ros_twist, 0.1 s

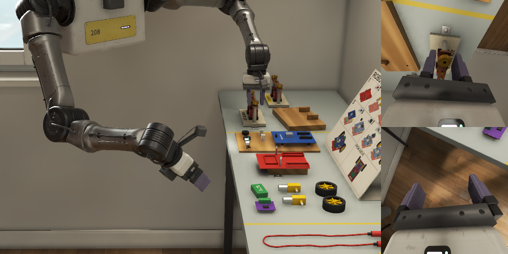R 596 -153 905, 6 66 -74, 99 -15 -5, 94. L 335 458 918, 0 0 -100, -75 -67 0, 36. Base. Camera 1554 -1152 1557, -65 68 -35, 72 69 0

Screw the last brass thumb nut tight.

right_twist: {linear: {x: 0.000, y: 0.000, z: 0.000}, angular: {x: 0.00, y: 0.00, z: 0.00}}
right_gripper: {position: 0.094}
left_twist: {linear: {x: 0.000, y: 0.000, z: 0.000}, angular: {x: 0.00, y: 0.00, z: 0.00}}
left_gripper: {position: 0.000}
cmd_vel: {linear: {x: 0.000, y: 0.000}, angular: {z: 0.00}}
